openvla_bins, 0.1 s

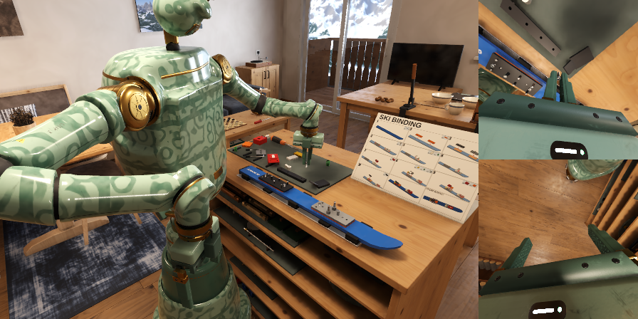R -77 243 598, 5 90 43, 36 -42 83, 110. L 273 8 1173, 3 90 44, 93 14 -35, 8. Base. Camera 653, -4 -90 -44

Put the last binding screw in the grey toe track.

128 128 128 128 128 128 255 133 136 112 128 128 128 0 128 128 128
